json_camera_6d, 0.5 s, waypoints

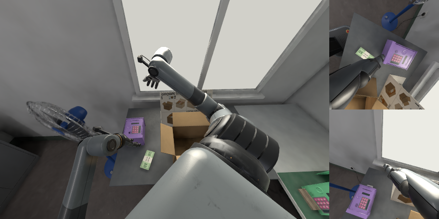R -102 -101 628, -41 84 36, 2 -39 92, 27, tips 58 103 74, 33 140 100, 6 153 101, -22 144 97. L -161 104 602, 41 -52 75, 9 -79 -60, 27, tips 59 -103 74, 33 -140 100, 6 -152 101, -22 -144 97. Base. Head -45 48. Camera 800, 0 -67 -74
{"right": {"position": [-0.102, -0.101, 0.628], "rotation": [-0.911, -0.387, -0.146, 0.017, -0.387, 0.922], "gripper": 0.027, "thumb": [0.058, 0.103, 0.074], "index": [0.033, 0.140, 0.100], "middle": [0.006, 0.153, 0.101], "ring": [-0.022, 0.144, 0.097]}, "left": {"position": [-0.161, 0.104, 0.602], "rotation": [-0.906, -0.316, 0.281, 0.090, -0.792, -0.603], "gripper": 0.027, "thumb": [0.059, -0.103, 0.074], "index": [0.033, -0.140, 0.100], "middle": [0.006, -0.152, 0.101], "ring": [-0.022, -0.144, 0.097]}, "base": [0.000, 0.000, 0.000], "head": [-0.783, 0.837]}

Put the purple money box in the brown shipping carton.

{"right": {"position": [-0.169, -0.035, 0.676], "rotation": [-0.977, -0.139, -0.161, -0.144, -0.120, 0.982], "gripper": 0.027, "thumb": [0.058, 0.103, 0.074], "index": [0.033, 0.143, 0.096], "middle": [0.006, 0.153, 0.101], "ring": [-0.021, 0.144, 0.098]}, "left": {"position": [-0.177, 0.091, 0.644], "rotation": [-0.982, -0.151, 0.112, 0.112, -0.949, -0.295], "gripper": 0.027, "thumb": [0.058, -0.103, 0.074], "index": [0.033, -0.143, 0.096], "middle": [0.006, -0.153, 0.101], "ring": [-0.022, -0.144, 0.097]}, "base": [0.000, 0.000, 0.000], "head": [-0.783, 0.837]}
